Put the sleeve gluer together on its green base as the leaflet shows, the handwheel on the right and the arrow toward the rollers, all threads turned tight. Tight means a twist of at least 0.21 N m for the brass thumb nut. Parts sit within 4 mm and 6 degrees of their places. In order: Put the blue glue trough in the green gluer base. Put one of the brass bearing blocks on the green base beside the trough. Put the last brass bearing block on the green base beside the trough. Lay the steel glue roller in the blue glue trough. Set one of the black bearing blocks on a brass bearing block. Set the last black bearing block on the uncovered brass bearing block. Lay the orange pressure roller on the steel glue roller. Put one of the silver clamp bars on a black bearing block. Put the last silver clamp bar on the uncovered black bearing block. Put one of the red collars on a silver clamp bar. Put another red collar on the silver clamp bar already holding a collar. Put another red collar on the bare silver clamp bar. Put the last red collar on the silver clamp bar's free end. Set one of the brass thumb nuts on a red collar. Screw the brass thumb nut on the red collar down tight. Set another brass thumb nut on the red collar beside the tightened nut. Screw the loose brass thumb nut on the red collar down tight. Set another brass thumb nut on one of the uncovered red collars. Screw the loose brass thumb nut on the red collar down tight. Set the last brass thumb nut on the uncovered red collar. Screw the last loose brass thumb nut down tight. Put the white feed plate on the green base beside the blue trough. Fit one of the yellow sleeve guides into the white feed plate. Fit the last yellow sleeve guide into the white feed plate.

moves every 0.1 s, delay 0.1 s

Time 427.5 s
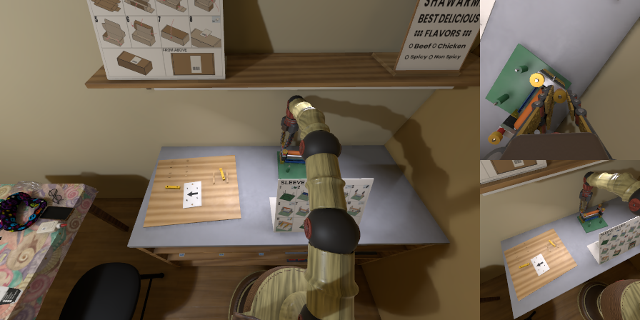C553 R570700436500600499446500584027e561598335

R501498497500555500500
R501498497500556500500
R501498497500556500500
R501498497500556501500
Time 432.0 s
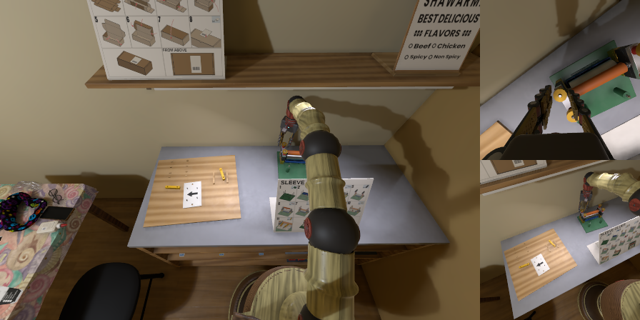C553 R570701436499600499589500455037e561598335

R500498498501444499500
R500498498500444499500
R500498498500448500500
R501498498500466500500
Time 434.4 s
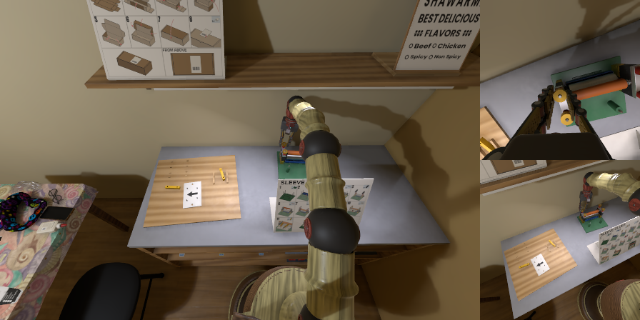C553 R570701435500600499593500464027e560598334

R500498497500529501500
R500498497500519501500
hold
hold
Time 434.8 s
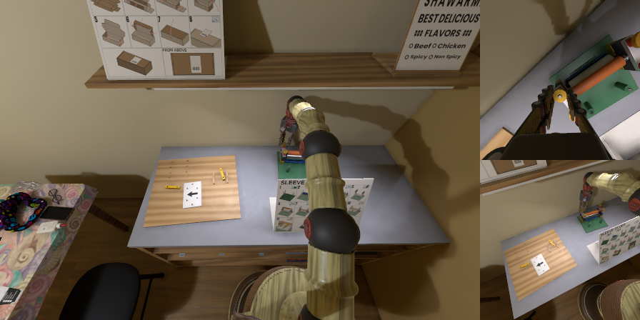C553 R570701436500600499578500437027e560598334

hold
R500498497500507501500
R500498497500512501500
R500498497500511500500
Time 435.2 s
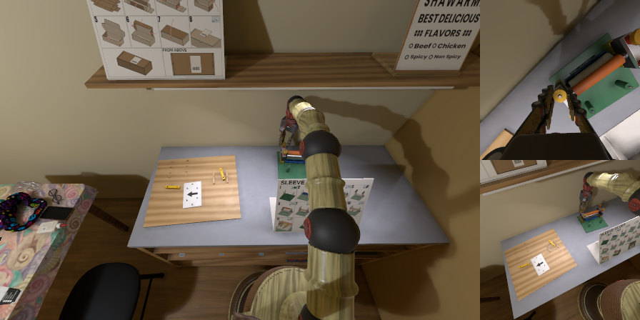C553 R570701436500600499575500434027e560598335

hold
hold
hold
R500498497500502501511
hold
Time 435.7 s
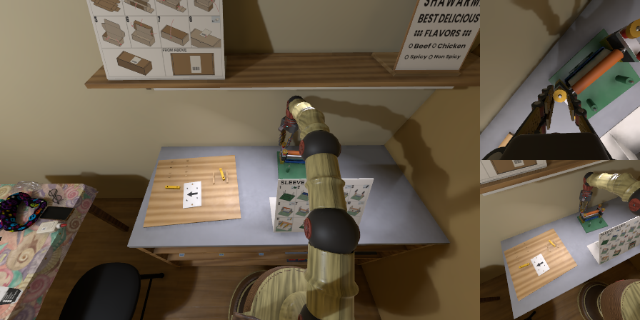C553 R570701436500600499571500429027e560598335

hold
R500498497500501500500
hold
hold
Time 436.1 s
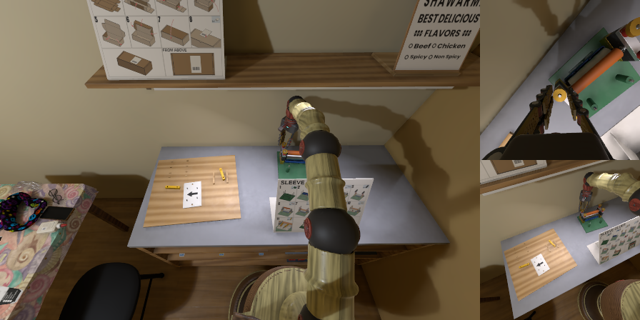C553 R570701435500600499570500429036e560598335

hold
hold
hold
hold
R501487498
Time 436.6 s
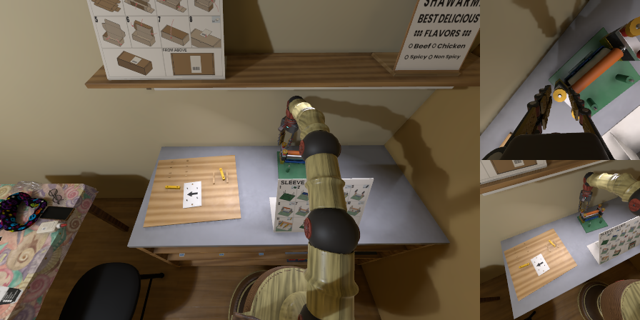C553 R570701436500600499570500428038e560598335

R501476497
R496470495500499500500
R489474491500498500540
R479484487500496500540
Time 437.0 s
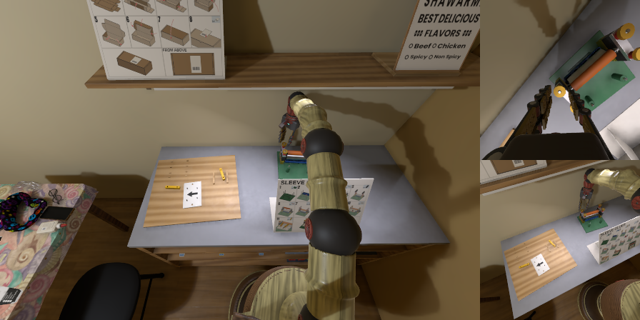C553 R570694435500600499570500429038e560594333

R471492483500494500540
R461498477500492500540
R454498474500491500540
R449498471500490500540
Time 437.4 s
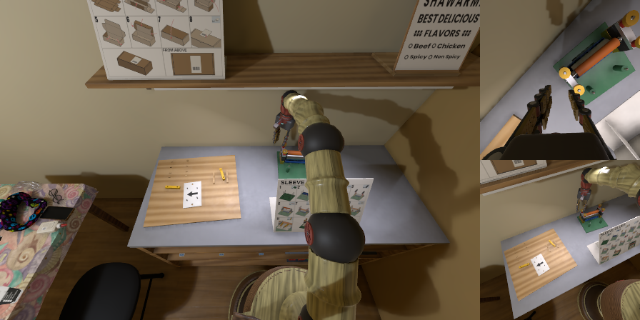C553 R558690429500600500576500434038e554585329

R449499471500489500540
R450500472500489501540
R450502472499490501540
R450504472499490501540
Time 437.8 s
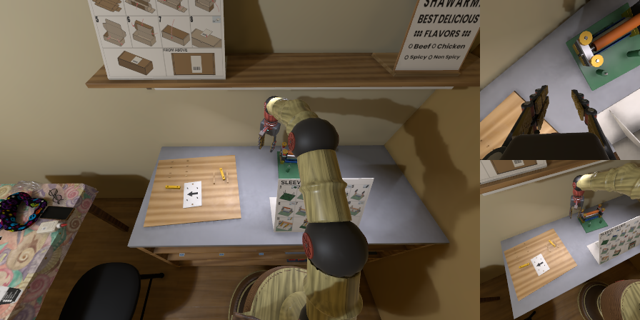C553 R538691419500600500584500446056e545576322

R450506472500490500540
R450507472500490500540
R450508472500490501535
R450510472500490501500
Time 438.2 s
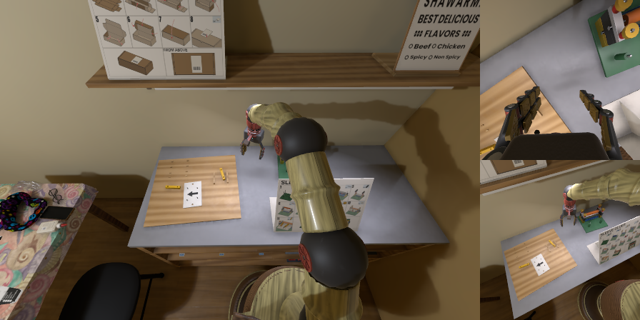C553 R517693408501600500591499459092e535571316

R451512472500490501500
R451513472500490501500
R451513473500490501500
R451513473500490500500
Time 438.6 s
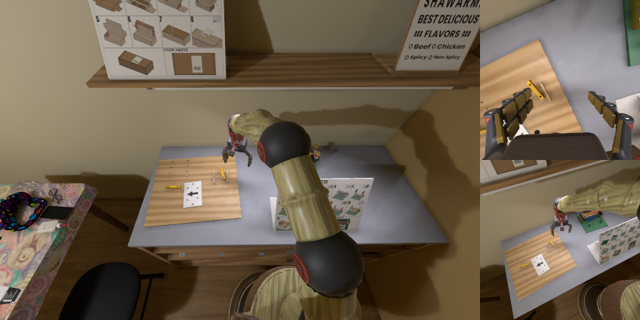C553 R497699397500600500596500472118e525571312

R451513473500490500500
R451512473500490501500
R452512473500490501500
R452513472500490501500
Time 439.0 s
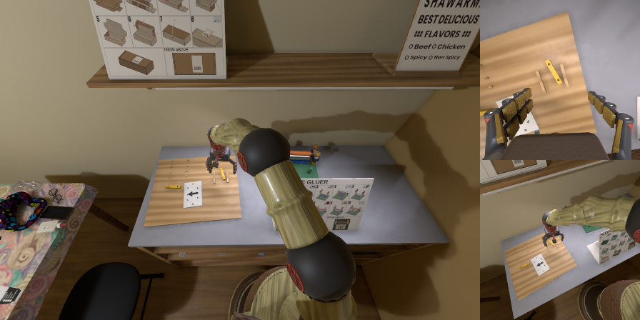C553 R477705387501600500599499486118e514572309

R451513473500490501500
R453512474500490501500
R456511475500491501500
R461510478500492501500
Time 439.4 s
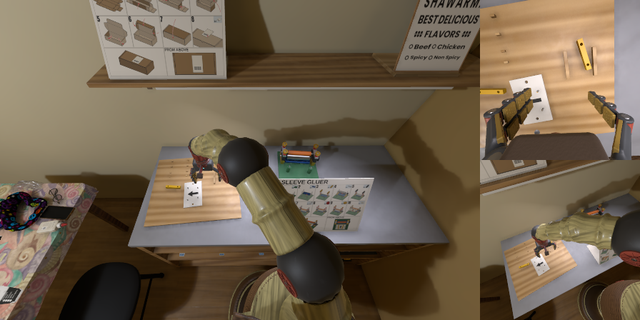C553 R457711377501600500600499501118e503576306

R467508481500493501500
R473505484500494501500
R479505486500495500500
R484502490500497500500
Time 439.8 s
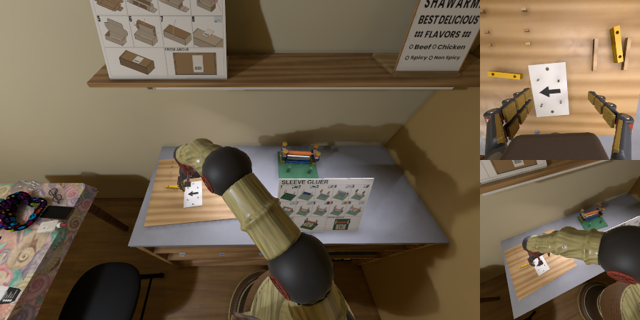C553 R443715369500600500599500511118e496580303

R490501494500498501500
R496500496
hold
hold
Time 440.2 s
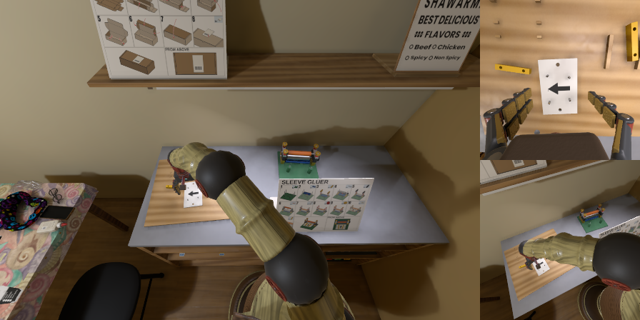C553 R438717367500600500599500515118e493582302

R500497499500500500500
R500498499
hold
hold
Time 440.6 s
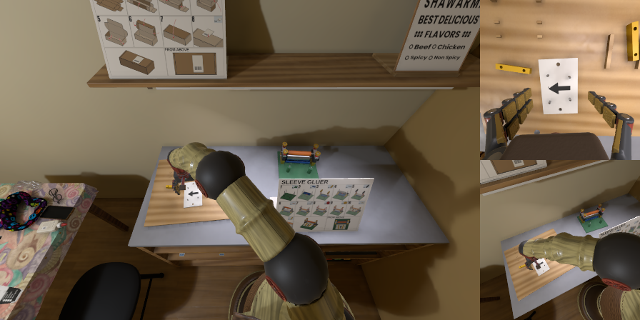C553 R437716367500600500599500515118e493582302

hold
hold
R501497499
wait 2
R501498499
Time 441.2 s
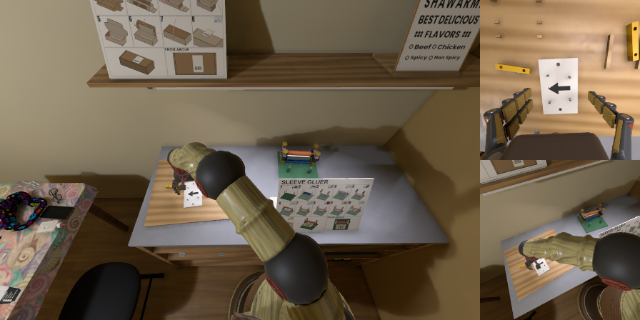C553 R437716367500600500599500515118e493582302

hold
hold
R501498499
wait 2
R501508500
R500517501
R500523500
R499520500
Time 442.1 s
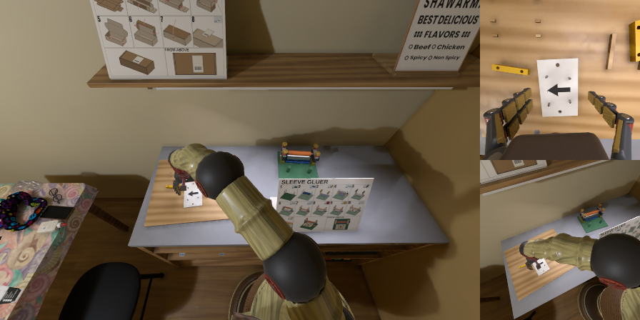C553 R438720367500600500599500515118e492584304

R501516498
R501510498
R501504499
hold
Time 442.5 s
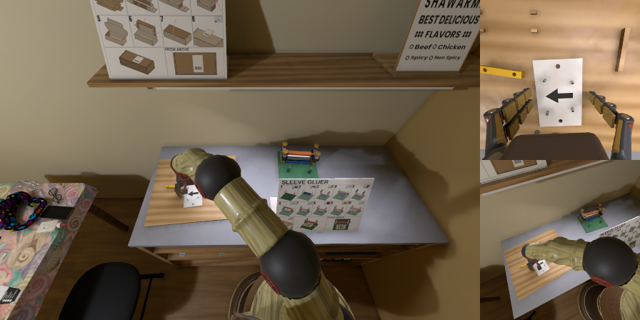C553 R438728367500600500599500515118e490589305

hold
R501498499500500500460
R501498499500500500460
R501498499500500500460
hold
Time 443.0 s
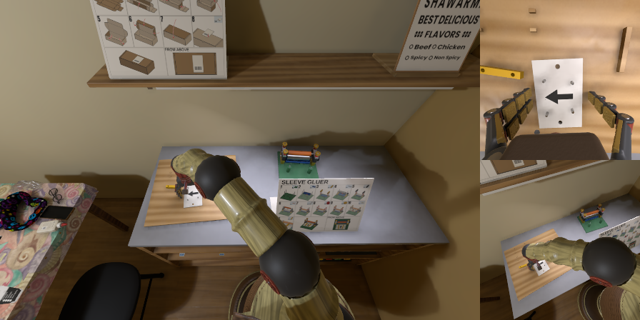C553 R437728367500600500599500515118e490590305

R501497499500500500460
R500498499500500500460
R500498499500500500460
R500498499500500500490
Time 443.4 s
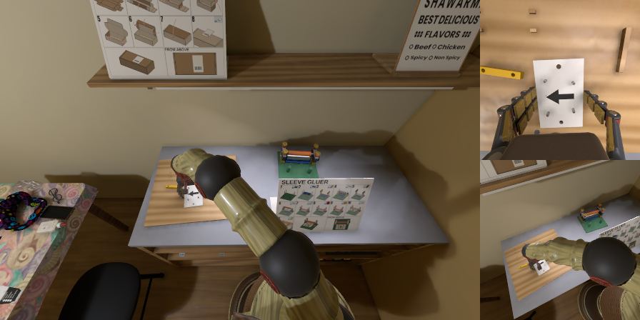C553 R437728367500600500599500515100e490590305

R501498499500500500490
R501498498500500500490
hold
hold
hold
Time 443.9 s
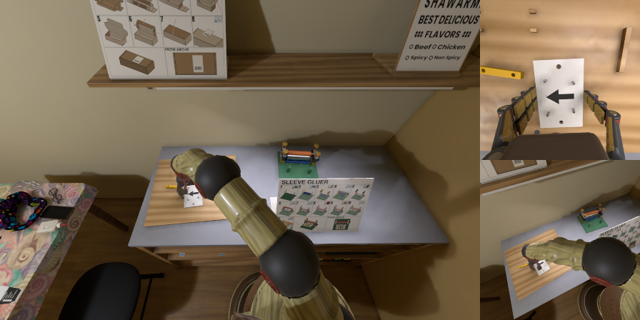C553 R437728367500600500599500515099e490590305

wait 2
R501487499
R501474499
R501461500
R505460498
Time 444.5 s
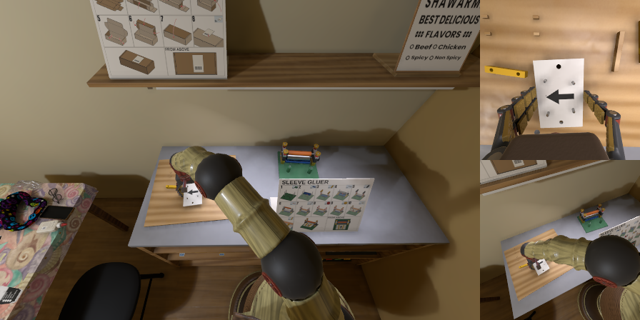C553 R438722367500600500599500515099e491587304

R511464501500503500500
R519471503500506500500
R530481506500510500500
R539487508500513500500
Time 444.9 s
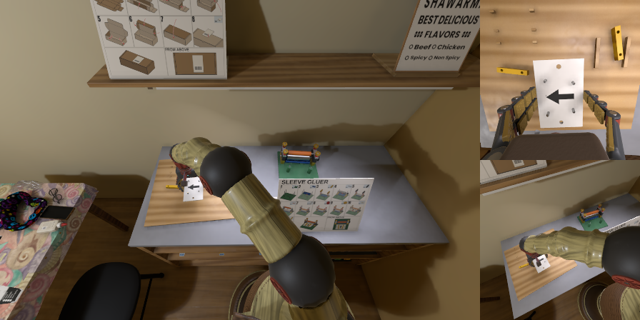C553 R443709368500600500600500509099e496577301

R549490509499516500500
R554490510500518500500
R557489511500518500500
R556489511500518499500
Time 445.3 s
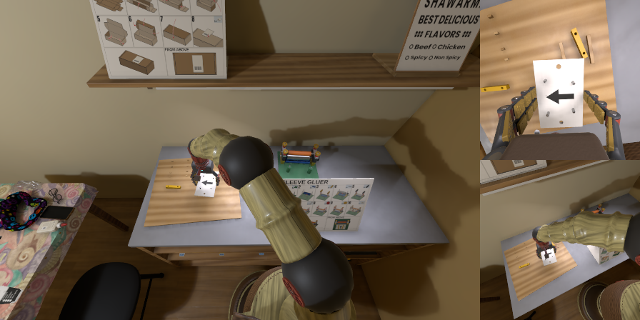C553 R462706372499600500599501486099e506571302

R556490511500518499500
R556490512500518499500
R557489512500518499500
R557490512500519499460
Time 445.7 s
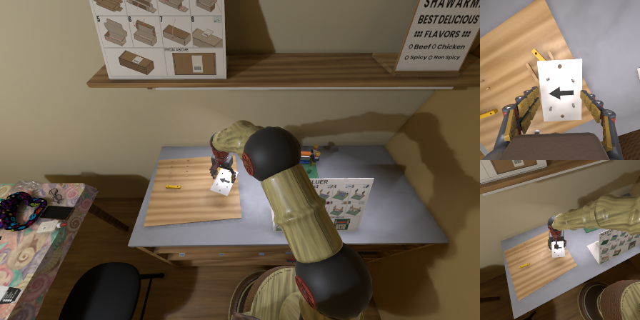C553 R484702378499600500592501461089e518565303

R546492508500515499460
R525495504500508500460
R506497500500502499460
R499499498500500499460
